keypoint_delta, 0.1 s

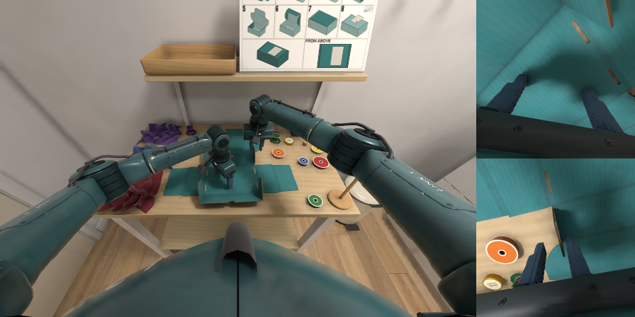R 77 460 513, 1 99 12, -100 2 -3, 30. L -59 513 389, 1 100 1, -60 0 80, 83. Base. Head 0 46. Camera 528, 0 72 70, 100 0 0

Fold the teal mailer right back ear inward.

R500525503495500500505500500 L500513497495499503498500494 B500500500
